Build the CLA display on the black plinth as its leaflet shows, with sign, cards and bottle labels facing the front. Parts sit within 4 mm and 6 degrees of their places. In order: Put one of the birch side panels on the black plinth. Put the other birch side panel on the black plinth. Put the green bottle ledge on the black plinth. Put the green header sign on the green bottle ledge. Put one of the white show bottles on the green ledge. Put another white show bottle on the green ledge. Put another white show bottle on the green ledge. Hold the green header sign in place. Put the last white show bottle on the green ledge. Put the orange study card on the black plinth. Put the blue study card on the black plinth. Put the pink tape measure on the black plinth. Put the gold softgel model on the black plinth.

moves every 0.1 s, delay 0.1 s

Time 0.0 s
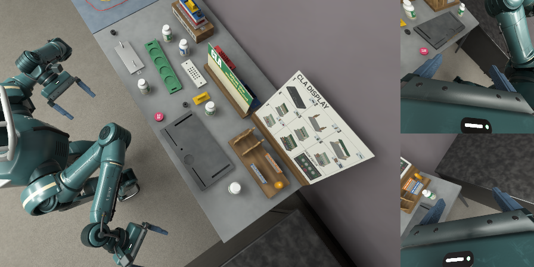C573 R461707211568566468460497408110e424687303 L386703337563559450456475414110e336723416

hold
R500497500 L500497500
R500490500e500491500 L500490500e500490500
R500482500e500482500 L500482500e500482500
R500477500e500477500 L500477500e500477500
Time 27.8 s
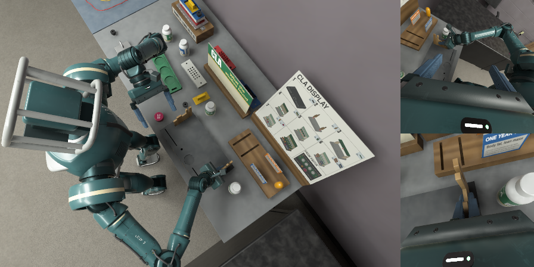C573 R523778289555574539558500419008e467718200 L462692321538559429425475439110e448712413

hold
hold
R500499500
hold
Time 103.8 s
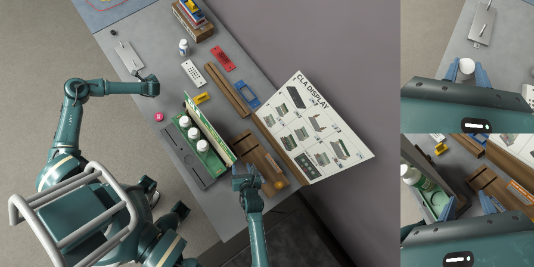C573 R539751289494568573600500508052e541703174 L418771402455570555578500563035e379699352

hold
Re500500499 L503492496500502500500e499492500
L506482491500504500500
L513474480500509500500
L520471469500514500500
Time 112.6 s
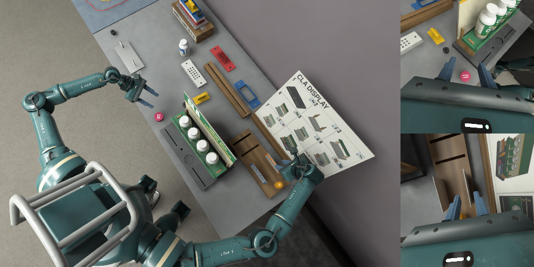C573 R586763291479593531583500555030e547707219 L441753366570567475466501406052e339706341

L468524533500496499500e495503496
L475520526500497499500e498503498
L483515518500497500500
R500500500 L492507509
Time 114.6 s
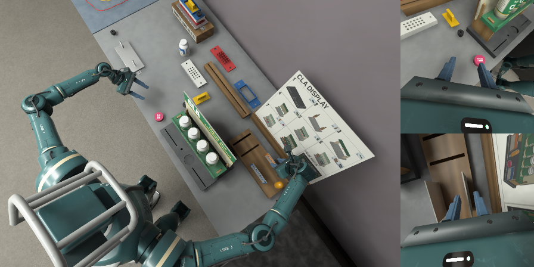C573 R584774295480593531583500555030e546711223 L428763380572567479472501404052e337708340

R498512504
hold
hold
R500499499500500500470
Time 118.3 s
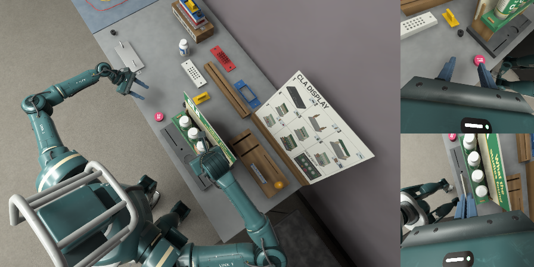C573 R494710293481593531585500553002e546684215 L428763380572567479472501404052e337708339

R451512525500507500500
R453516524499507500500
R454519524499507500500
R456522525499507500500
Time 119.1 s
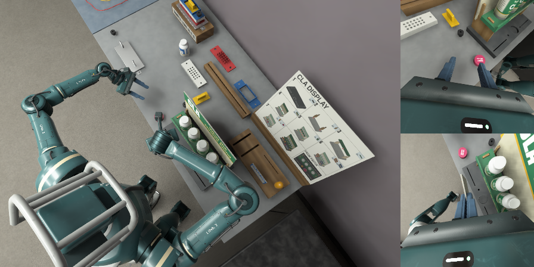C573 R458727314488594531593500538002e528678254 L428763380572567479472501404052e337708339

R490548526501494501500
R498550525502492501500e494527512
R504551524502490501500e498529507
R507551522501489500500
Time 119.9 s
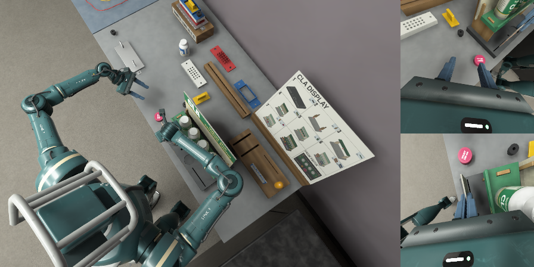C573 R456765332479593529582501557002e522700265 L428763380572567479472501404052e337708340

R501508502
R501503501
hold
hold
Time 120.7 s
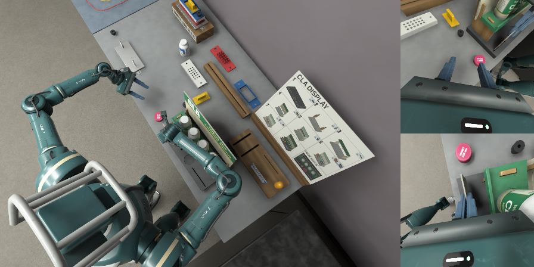C573 R457772333479593530581500558002e521705265 L428763380572566479472501404052e337708339

R500511500
R500510500
R500509500
R500509500
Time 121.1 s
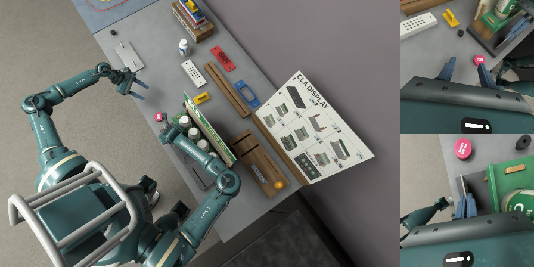C573 R456776332479593530581500558002e521707265 L428763380572566479472501404052e337708339

hold
R500502500
hold
hold
R500500500500500500520
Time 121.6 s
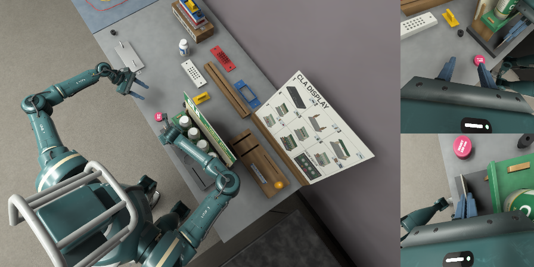C573 R456778332478593530581500558002e520709265 L428763380572566479472501404052e337708339

hold
R500499500
hold
hold
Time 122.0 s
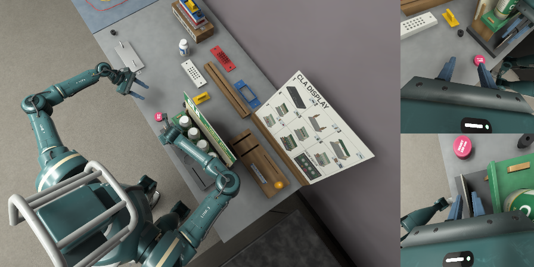C573 R456778332478593530581500558022e520709265 L428763380572566479472501404052e337708339

hold
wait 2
R502491497
R505481493
R508469490
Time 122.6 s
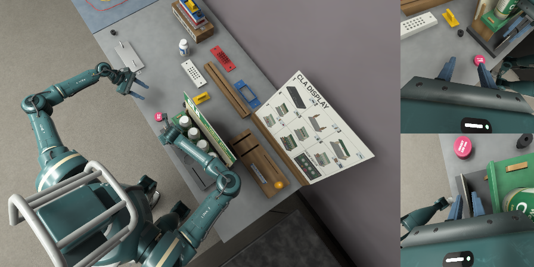C573 R457775332479593530581500558022e521708265 L428763380572566479472501404052e337708339

R509462487500500500508
R513456485501500501500
R518455482
R525458478501500502500e525477470
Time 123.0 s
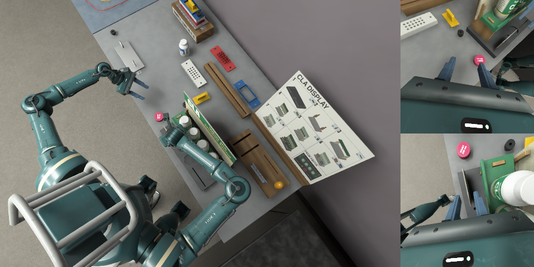C573 R462759326478592531582500558030e527700260 L428763380572566479472501404052e337708339

R530463475502500502500e527480463
R535469472502500502500
R538473471502500502500
R541477471502500502500
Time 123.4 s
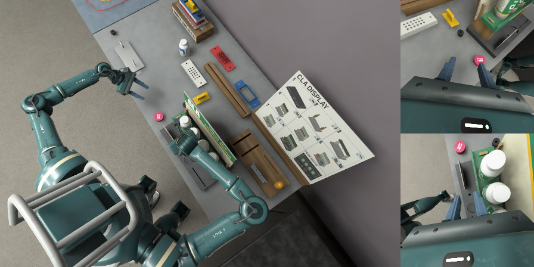C573 R474744315476591534582500558030e538692245 L428763380572566479472501404052e337708340

R542480471502500502500
R543482471
R544482470501501501500
R543484470502501502500
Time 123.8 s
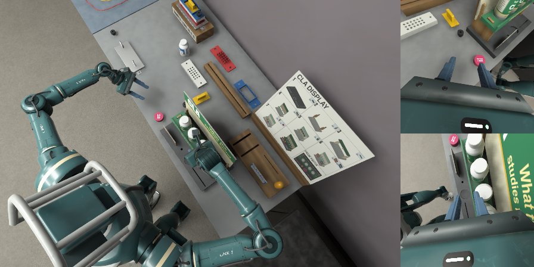C573 R491736303474589537582500558030e546691223 L428763380572566479472501404052e337708340

R544487469502500502500
R544492469502500502500
R545497469503500502500
R545503469503500502500
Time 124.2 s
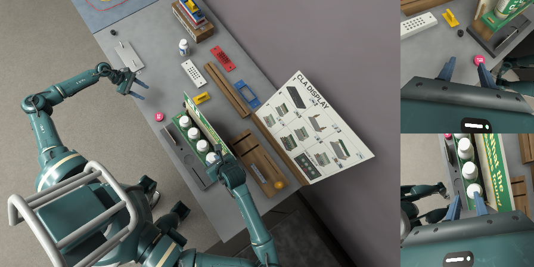C573 R509731289472587540582500557030e548693199 L428763380572566479472501404052e337708339

R544509469503499502500
R543515470502499503500
R542519471503500503500
R542522473503500502500
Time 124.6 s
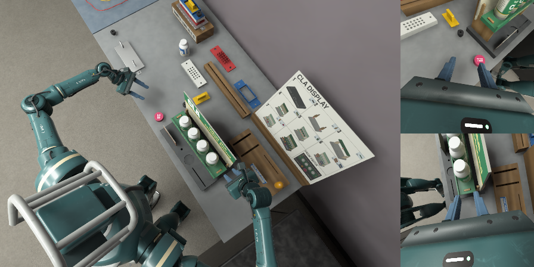C573 R527735276468584544582501558030e543697180 L428763380572566479472501404052e337708339

R543524476503500502500
R544526482503500502500
R546527487503500502500
R548527494503501502500
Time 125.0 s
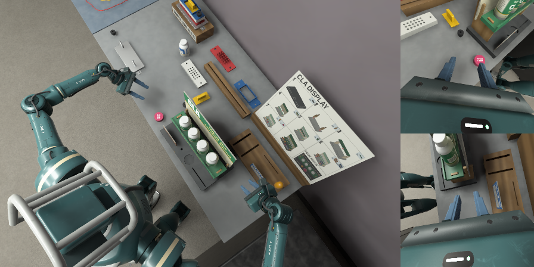C573 R545745267465581548582501558030e539699170 L428763380572566479472501404052e337708339

R548527500503501502500
R547527506502502501500e511505524
R543526511502502501500e512505530
R532524514
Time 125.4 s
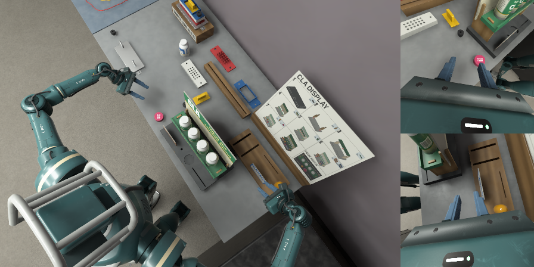C573 R565756267464578552583501556030e542701176 L428763380572567479472501404052e337708340

R519522513501501500500
R507516510
R501509507
R499504504
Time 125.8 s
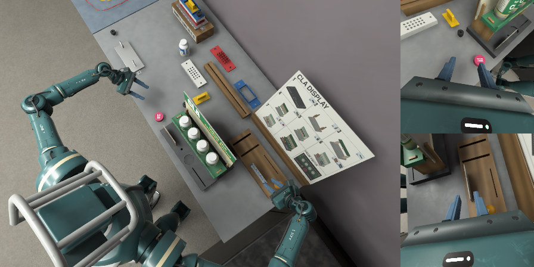C573 R572764271464577553583501555030e545704186 L428763380572567479472501404052e337708339

hold
R499500500
hold
R499501501
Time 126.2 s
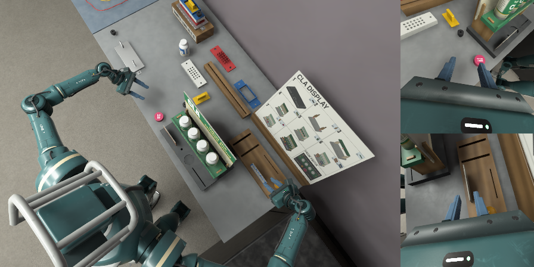C573 R572765272464577553583501555030e545704187 L428763380572566479472501404052e337708339

R497507506
R493514511501500499500
R491520516
R489524517
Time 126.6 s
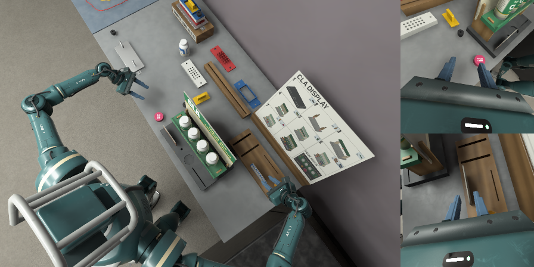C573 R570769275465577554583500555030e546705188 L428763380572567479472501404052e337708339

R490522516
R492518512
R495509507
R498504502
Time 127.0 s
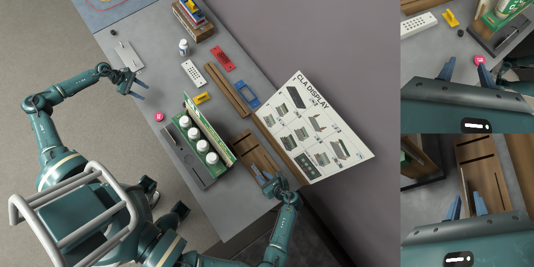C573 R566777281465577554583500555030e546709193 L428763380572567479472501404052e337708339

hold
R500500500500500500470
hold
hold
hold
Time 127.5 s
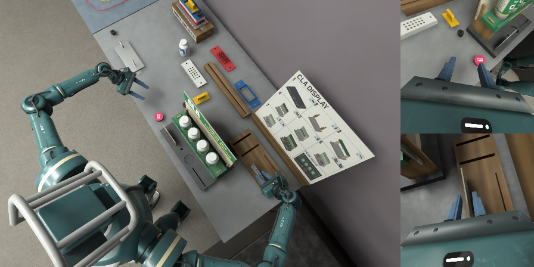C573 R566777281465577554584500555020e546709193 L428763380572566479472501404052e337708339

hold
hold
hold
hold
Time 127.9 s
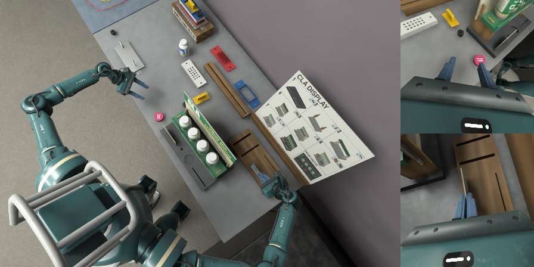C573 R566777281465577554584500555002e546709193 L428763380572566479472501404052e337708339

R500491500
R499481499
R494475496
R486473492
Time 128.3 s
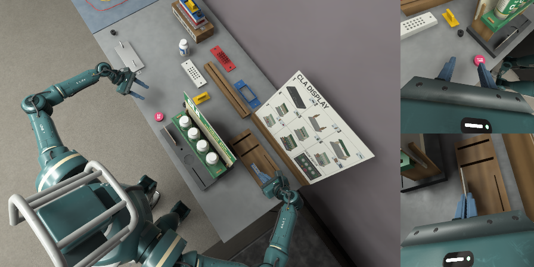C573 R566772281465577554584499555002e546708192 L428763380572566479472501404052e337708339

R475472485499500500500
R467471480499501499500
R462472476499501499500
R461473474499501500500
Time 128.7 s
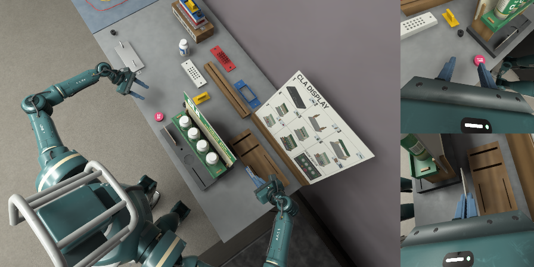C573 R555761275467578554584499554002e544703181 L428763380572566479472501404052e337708339

R461475471499502501500
R463477469499504501500
R465480465500506501500
R466485463500507501500e466497456 Le500499500
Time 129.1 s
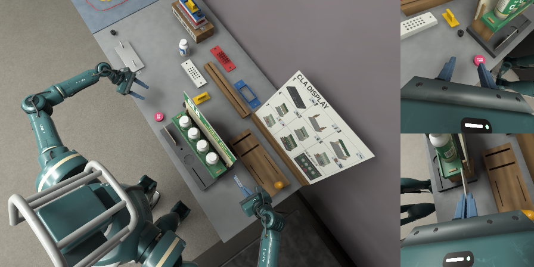C573 R539751263470578554587499550002e535699164 L428763380572566479472501404052e337708340

R463495467500506501500e466499461
R460505478500504500500e473499473
R459515499500501501500
R460519519500497501500
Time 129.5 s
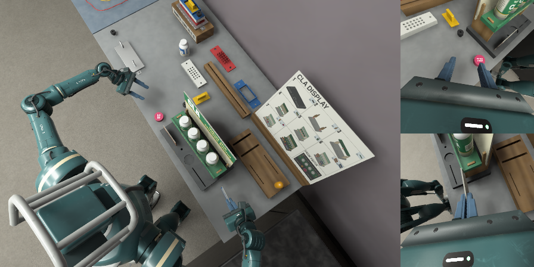C573 R523750252474578557590499543002e522698148 L428763380572566479472501404052e337708340

R462522531500494501500
R463522535500493500500
R465521536501493500500
R465520537501493500500
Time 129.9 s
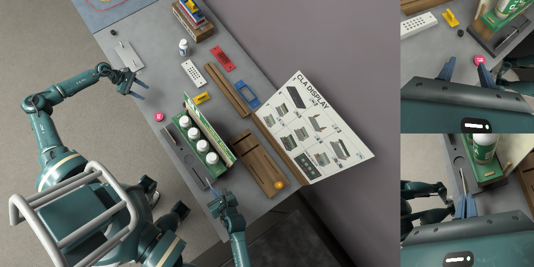C573 R507759265469578554586500550002e532699159 L428763380572567479472501404052e337708340

R470519533501494501500
R475517528501495501500e518510546
R485514517500497500500e510507531
R493510508500498499500e505504515
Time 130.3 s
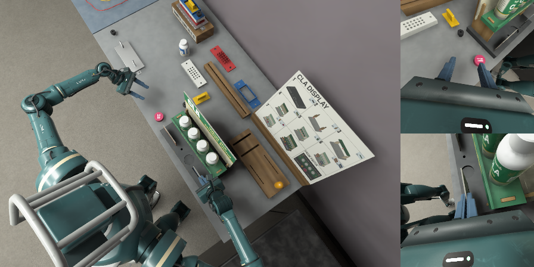C573 R495766278463577552582500557002e543705180 L428763380572567479472501404052e337708340

R498506502
hold
R500500500
hold
R500501500
R500506500
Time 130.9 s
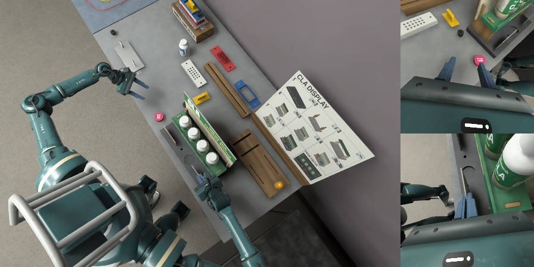C573 R494768279463577552581500558002e545706184 L428763380572566479472501404052e337708340

R500511500501500501500
R500513500
R501512499
R500511500
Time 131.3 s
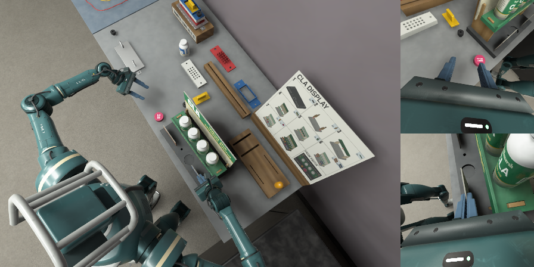C573 R494772279462576553581500558002e545707185 L428763380572567479472501404052e337708340

R500510500
R500509500
R500508500
R500505500
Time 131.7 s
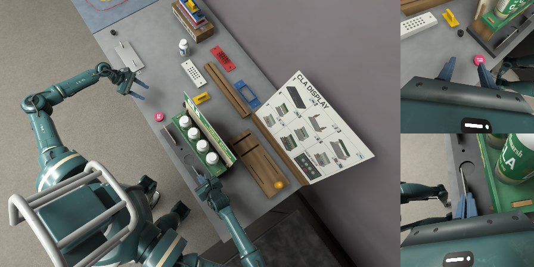C573 R494776279462576553581500558002e545709186 L428763380572567479472501404052e337708340

hold
R500501500
hold
R500501500500501500520
R500501500500500500500
